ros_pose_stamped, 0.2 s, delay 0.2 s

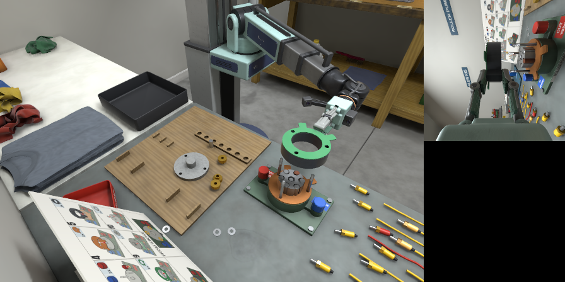R 619 -465 160, 0 -100 4, 0 -4 -100, 30. Camera 762 -977 581, -53 51 -68, 73 68 -6
pose: {position: {x: 0.6192, y: -0.4652, z: 0.1597}, orientation: {x: 0.000, y: 0.694, z: -0.720, w: 0.001}}
gripper: {position: 0.0297}

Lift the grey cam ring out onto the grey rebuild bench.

pose: {position: {x: 0.6182, y: -0.3948, z: 0.1594}, orientation: {x: -0.001, y: 0.682, z: -0.731, w: 0.002}}
gripper: {position: 0.0182}
